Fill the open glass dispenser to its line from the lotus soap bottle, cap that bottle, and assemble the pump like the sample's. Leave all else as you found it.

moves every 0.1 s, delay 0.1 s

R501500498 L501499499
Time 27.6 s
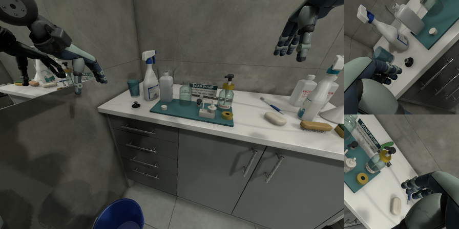C531 R567507325500600500527500596081t513490603i518589604m503590605r489590602e553515251 L442530340499600500475500403081t513510603i518411604m503411605r489410602e449508260 E515531

E490507
E464522
E433542
E410556
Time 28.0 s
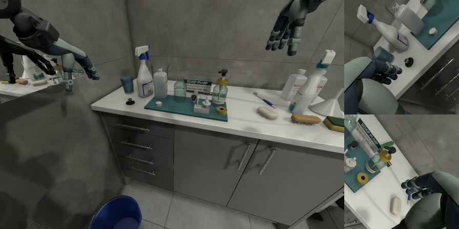C534 R560506330500600500520500598081t513490603i518589604m503590605r489590602e551514255 L434528336499600500482500402081t513510603i518411604m503411605r489410602e446507257 E511534

E407558
E427546
hold
hold
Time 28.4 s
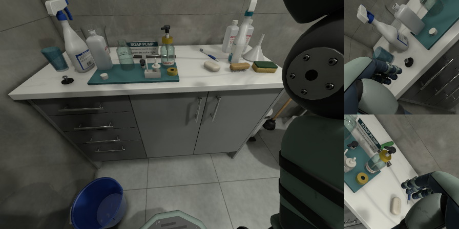C546 R520501346500600500484500599081t513490603i518589604m503590605r489590602e538509273 L399523308499600500517500401081t513510603i518411604m503411605r489410602e438502238 E490547

hold
hold
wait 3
R501499499 L501498499
R501496499e500497502 L501496499e500496501
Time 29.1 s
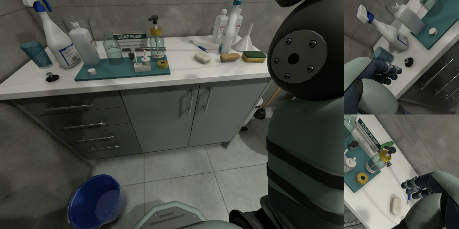C548 R515500347500600500480500598081t513490603i518589604m503590605r489590602e536508275 L396522304499600500521500402081t513510603i518411604m503411605r489410602e438501236 E488548

R501491499e500492501 L501492499e501492501
R501487499e500487501 L501487498e501487501
R501483499e499484501 L501482498e500483501
R501479499e499480502 L501478499e499480501
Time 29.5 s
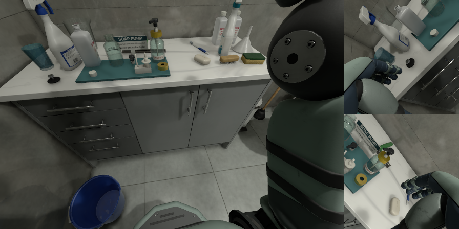C548 R515500347500600500480500598081t513490603i518589604m503590605r489590602e536508275 L396522304499600500521500402081t513510603i518411604m503411605r489410602e438501236 E488548

R501476499e499480505 L501475500e497478501
R501473499e499484511 L501473499e494479500
R501474499e499485511 L501474499e495479500
R501476499e500483508 L501475499e497479500
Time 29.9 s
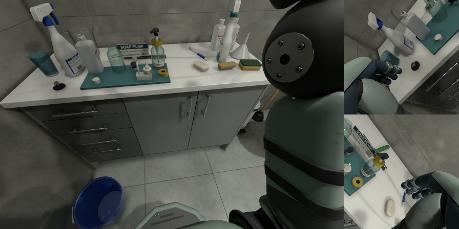C548 R514499347500600500480500598081t513490603i518589604m503590605r489590602e535509277 L396521304499600500521500402081t513510603i518411604m503411605r489410602e437501236 E488548

R501477499e500481504 L501476499e498479501
R502477498e500479502 L501477499e499479501
R502478498e500479502 L501478499e500479501
R501479499e500479499 L501479499e501479501
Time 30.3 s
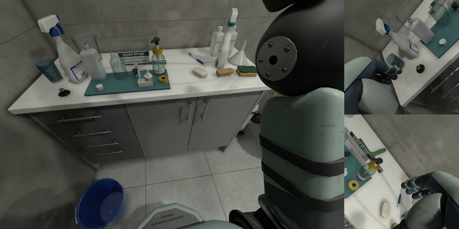C548 R515498347500600500480500598081t513490603i518589604m503590605r489590602e535510278 L396520304499600500521500402081t513510603i518411604m503411605r489410602e436501235 E488548

R501479499e500479501 L501478499e500479501
R501479499e500479500 L501478499e500479502
R501478499e499481503 L501477499e499479501
R501478498e499479501 L501478499e500479501
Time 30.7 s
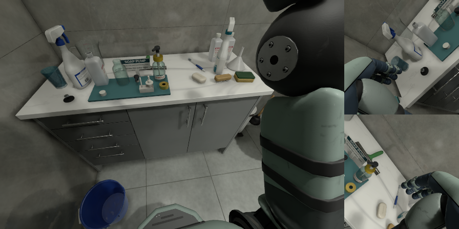C548 R515498347500600500480500598081t513490603i518589604m503590605r489590602e536510278 L396521304499600500521500402081t513510603i518411604m503411605r489410602e436501235 E488548

R501479499e500477498 L501479499e501479502
R501479498e500478500 L501478498e500479502
R502478498e500479500 L502478499e500479501
R502478499e500481503 L501477499e499479501
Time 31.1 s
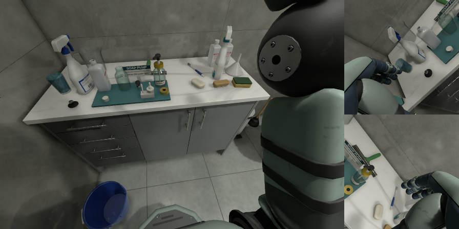C548 R515498347500600500480500598081t513490603i518589604m503590605r489590602e535509278 L396521304499600500521500402081t513510603i518411604m503411605r489410602e436500235 E488548

R501477499e500481504 L501477499e498479501
R501479499e500479500 L501478499e500479502
R501480499e500478499 L502479499e501479502
R501479498e499479500 L502478499e500479501
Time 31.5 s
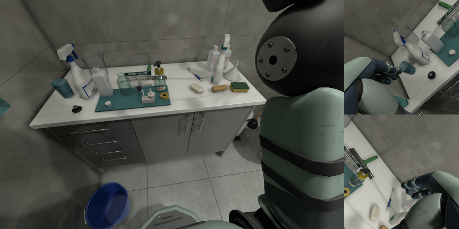C548 R515498347500600500480500598081t513490603i518589604m503590605r489590602e536510278 L396521304499600500521500402081t513510603i518411604m503411605r489410602e436501235 E488548

R502477498e500481504 L501477499e498479501
R502479499e500479501 L501478499e499479501
R502480499e500478499 L501479499e500479502
R501479498e499479501 L501478499e500479501
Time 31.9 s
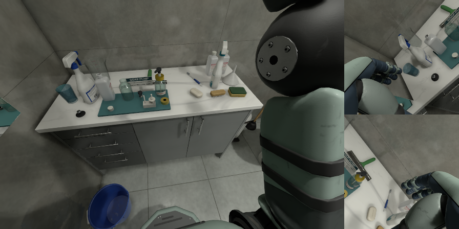C548 R515498347500600500480500598081t513490603i518589604m503590605r489590602e536510278 L396521304499600500521500402081t513510603i518411604m503411605r489410602e436501235 E488548

R501477498e500481503 L501477498e499479501
R501478499e500479501 L501478498e500479501
R502481499e500476495 L501480499e502478503
R502484498e500472489 L502483499e506478504
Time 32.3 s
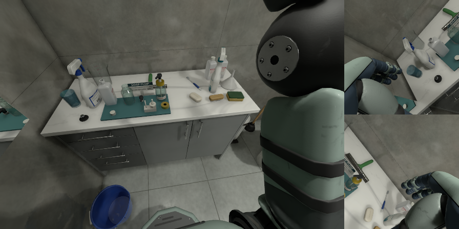C548 R515498347500600500480500598081t513490603i518589604m503590605r489590602e535508277 L396521304499600500521500402081t513510603i518411604m503411605r489410602e437500235 E488548

R502487498e501478491 L502487499e505483503
R501491498e501488497 L502491499e502490502
Re500498502 L501496499
hold
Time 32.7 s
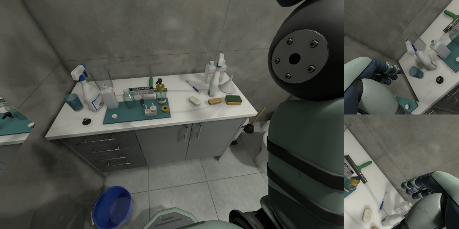C548 R514500347500600500480500598081t513490603i518589604m503590605r489590602e536508274 L396523304499600500521500402081t513510603i518411604m503411605r489410602e438501236 E488548

hold
hold
hold
L502498498
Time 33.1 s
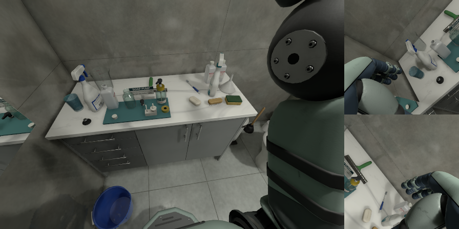C548 R514500347500600500480500598081t513490603i518589604m503590605r489590602e536508274 L396522304499600500521500402081t513510603i518411604m503411605r489410602e438501236 E488548

Rr500499500
Ri501500500m501500500r500485501
Ri502500500r501459492
Rm502500500r502447467
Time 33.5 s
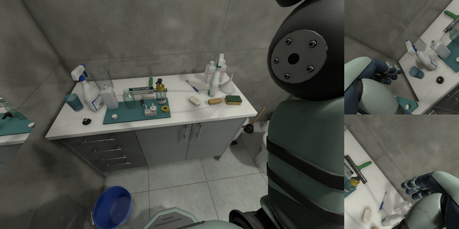C548 R514500347500600500480500598081t513490603i518589604m503590605r489587603e536508274 L396522304499600500521500402081t513510603i518411604m503411605r489410602e438501236 E488548

Rr502461457
Rr502482465
hold
Rr500499494
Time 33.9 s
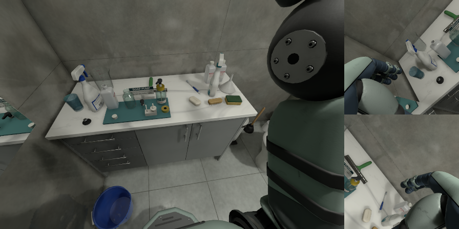C548 R514500347500600500480500598081t513490603i520589604m505590605r492534564e536508274 L396522304499600500521500402081t513510603i518411604m503411605r489410602e438501236 E488548

R502500498t500501500i500496501m500499500r500501495 L502500500t500499500i500501500m500501500r500502500
R502504496501499501500t500504501i500493501m500495500 L507504509501503498500m500501500r500504500
R503510492502498501500t500508501i500490501m500492500 L514510519503506496500t500489503i500506502m500504501e500501507
R504514489503497500500t500510501i500489500m500489500 L521516529504509494500t500498501i500502501m500503500e500502511
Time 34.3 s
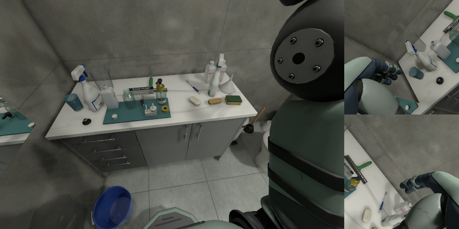C548 R514501347500600500480500598081t513491604i520585605m505588605r492534556e536507272 L397523305500600500520500402081t513509603i518412604m503411605r489412602e438501236 E488548

R504515487503496500500t500511500i500489500m500489500 L526519535505510493500e498504516
R503515488504496501500t500511500i500489500m500489500e515494486 L528520537505510492500
R502516489503496501500t500511500i500495500m500489500e514498498 L528521537505510492500
R503519488502496500500t500506500i500496500m500495500e521499504 L528523536506510491500
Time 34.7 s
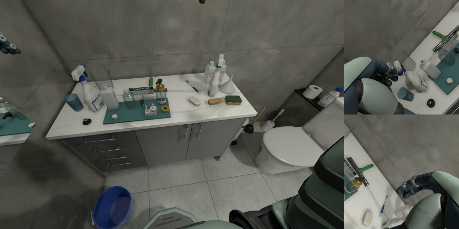C548 R515506343498600505474494597058t513503604i520572605m505575605r492534556e543502261 L406531320511599506506505400080t513507604i518414605m503414605r490414602e437503243 E488548

R504520487502495499500t500506500i500497500m500495500e533499504 L531525536506509489500
R505521485502495499500t500506500i500496500e540501505 L535524534506509488500
R505520484503495500500t500499500i501500500m500499500e543504505 L537524532507509488500
R504521485503495500500t500501500i500499500m500499500e541507505 L537526530507508488500
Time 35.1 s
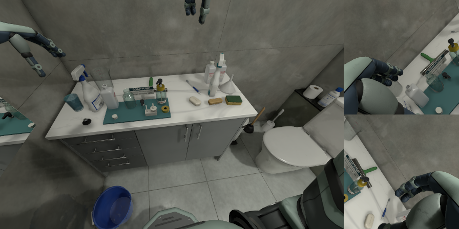C548 R516516337498600509467491594042t513512604i520566605m505568605r492534556e561502262 L422542337529595512492514401080t513507604i518414605m503414605r490414602e436507253 E488548

R502522487503494500500m500499500 L537527530507507487500
R501524489503494500500t500501500 L537528529506506486500
R500524489503494500500e530511508 L537528527506505485500
R501525489502494499500 L539529524507504484500
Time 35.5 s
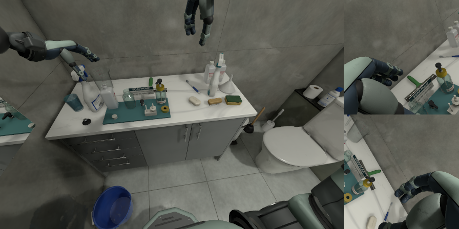C548 R516525333497599513460487591042t513512604i520566606m505567605r492534556e573504263 L435552349545588516486524404080t513507604i518414605m503414605r490414602e435511260 E488548

R501526489501493499500i500501500 L540529522507503484500
R501526490501493499500 L540530520507501483500
R500526491501494500500e520514511 L540531518506500483500
R500527492501494500500e518516516 L540532515506498482500
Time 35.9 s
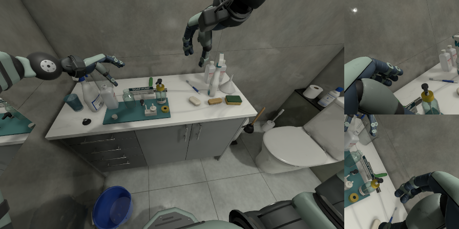C548 R516536329497599515452485586042t513512605i520567605m505567605r492534556e583509265 L453564359565573521489536407080t513507604i518414605m503414605r489414602e435519269 E488548

R499528493500493499500e515516516 L539532513505496482500
R499528494500493499500e513514512 L537531510505494482500
R499527494500494499500e511514513 L534530507504493482500
R499527495500494499500e510516516 L532530503503492482500
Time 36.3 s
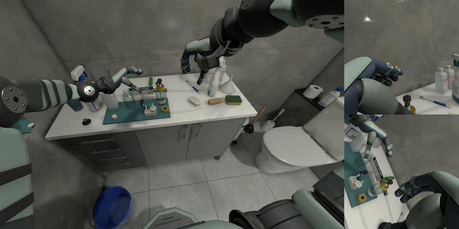C548 R516548326496599515444485581042t513512605i520567605m505567605r492534556e590516270 L469577365580552529503544410080t513507604i518414605m503414605r490414602e437528278 E488548

R498528496499493498500e508516517 L530530500502490483500
R497528498498493498500 L527530497501488484500
R497527498498494499500 L524530495499487485500
R497527499498494499500 L522529491498486486500
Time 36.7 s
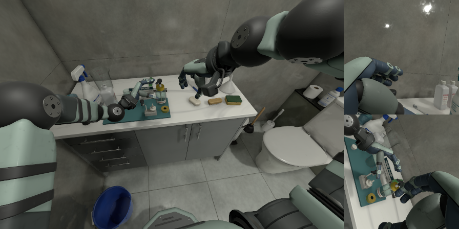C548 R515559325497599514436487576042t513512605i520567605m505567605r492534556e594522276 L482589367586530542527543414080t513507604i518414605m503414605r490414602e440538285 E488548

R497527499498494499500 L520527489497485488500
R497526500498494499500 L517527486496485489500
R497525501498494498500 L514526484495485490500
R497524502497494498500 L512524481494484491500
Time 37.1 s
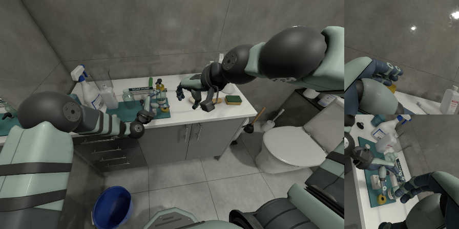C548 R514571325497599511430490570042t513512605i520567605m505567605r492534556e596526280 L491601364580517558551532420080t513507604i518414605m503414605r490414602e443547289 E488548

R496524502497495499500 L511522479493484492500
R496523502497495499500 L508521477492484493500
R496522503497495499500 L507519476491484494500
R496520503497495499500 L505517475491485495500
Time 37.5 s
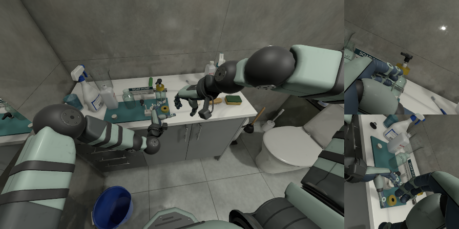C548 R513581326498600506424495565042t513512605i520567605m505567605r492534556e596530284 L495611356566515574572517432080t513507604i518414605m503414605r489414602e437559292 E488548

R496519503497496499500 L503515474490485495500
R496517503497496499500 L501512476491487496500
R497516503497497499500 L500509479491489498500
R498511501498498500500 L500505485494493499500
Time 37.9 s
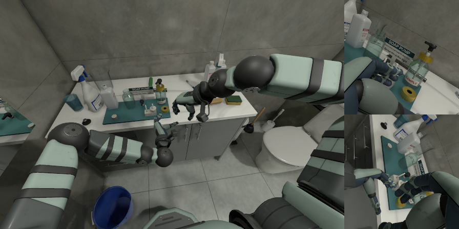C548 R512590328500600502420499560042t513512605i520567605m505567605r492534556e595533288 L496619347550522584585503448080t513507604i518414605m503414605r489414602e432576292 E488548

R499504500500499500500
hold
R499499498
L499500499
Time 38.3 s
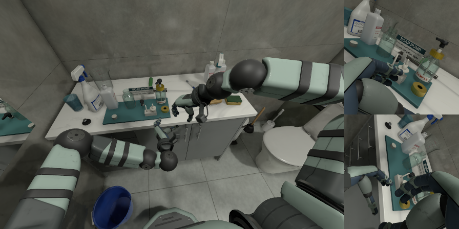C548 R511593329500600500419500559042t513512605i520567605m505567605r492534556e594534289 L496620343545527585589500454080t513507604i518414605m503414605r489414602e431581292 E488548

hold
hold
R498498498
R498498497
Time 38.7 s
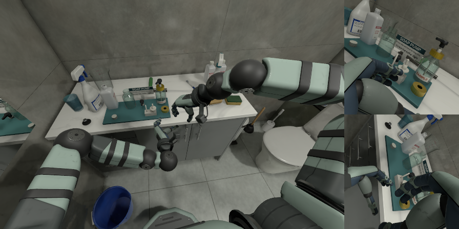C548 R511593329500600500419500559042t513512605i520567605m505567605r492534556e594534289 L496620343545526585588500453080t513507604i518414605m503414605r489414602e432581292 E488548

hold
hold
hold
B501500502
B505498509
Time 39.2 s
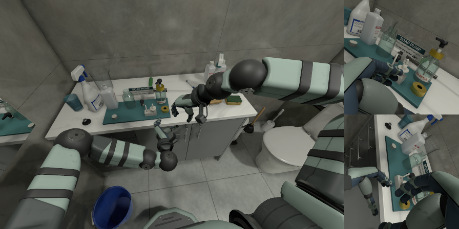C548 R511592328500600500419500559042t513512605i520567605m505567605r492534556e594534289 L496620344545526585588500453080t513507604i518414605m503414605r489414602e432581292 E488548

B511494521
L499500500 B519491535
B526488549
B532486560
